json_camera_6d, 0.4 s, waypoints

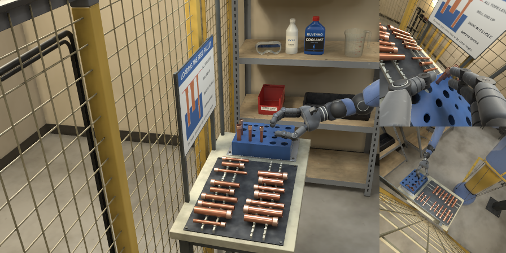R 356 5 1790, -96 29 -3, -27 -84 47, 27, tips 0 -26 176, 15 25 178, -15 24 178. Base. Camera 976, -7 -89 -46
{"arm": {"position": [0.356, 0.005, 1.790], "rotation": [-0.114, -0.459, -0.881, -0.266, -0.840, 0.473], "gripper": 0.027, "thumb": [0.000, -0.026, 0.176], "index": [0.015, 0.025, 0.178], "middle": [-0.015, 0.024, 0.178]}, "base": [0.000, 0.000, 0.000]}

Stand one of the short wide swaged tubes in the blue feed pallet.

{"arm": {"position": [0.361, 0.010, 1.749], "rotation": [0.036, 0.220, -0.975, -0.445, -0.870, -0.213], "gripper": 0.028, "thumb": [0.000, -0.026, 0.176], "index": [0.015, 0.025, 0.178], "middle": [-0.015, 0.025, 0.178]}, "base": [0.000, 0.000, 0.000]}
